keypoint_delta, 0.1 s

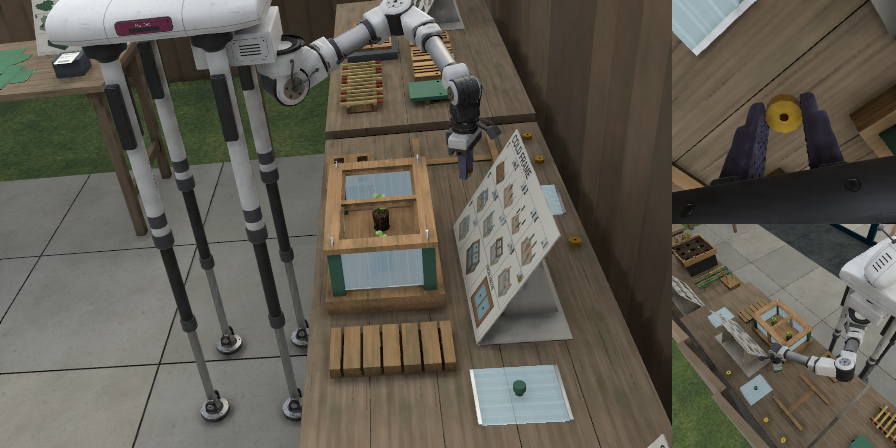R 226 960 1586, 1 100 -1, -49 -1 -87, 26. Base. Camera 1058, -6 56 82, 99 11 0

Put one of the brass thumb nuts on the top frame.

R485450493483500480512501523 B500500500
